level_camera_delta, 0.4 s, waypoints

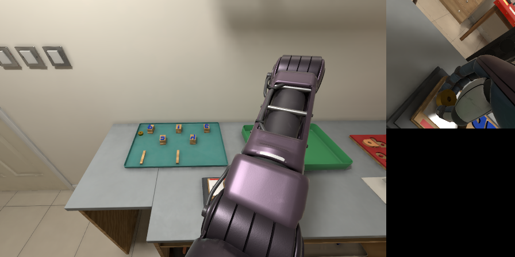R 311 557 326, -1 100 8, 12 9 -99, 20, tips 12 23 104, 20 55 105, 5 57 105, -8 34 51, -17 33 47. Base. Head -59 40. Camera 611, 0 65 76, 100 0 0

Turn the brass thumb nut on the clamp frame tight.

R500500499499607500485t503519494i498492497m500491497r500500498l500500498 B500500500
